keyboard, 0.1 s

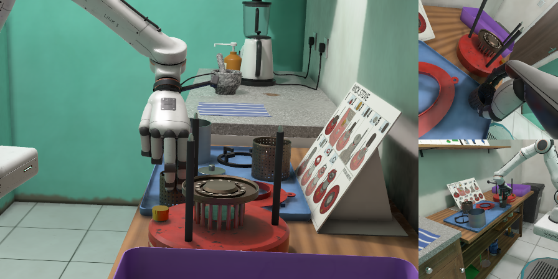R -64 415 1331, 0 100 0, 6 0 -100, 65, tips 21 22 177, 34 108 178, 9 107 178, -14 59 80, -31 60 73. Camera 492, 1 24 97, 100 -3 0

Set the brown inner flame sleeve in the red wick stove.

> r15 x15 thumb 0 -1 0 ring 0 1 0
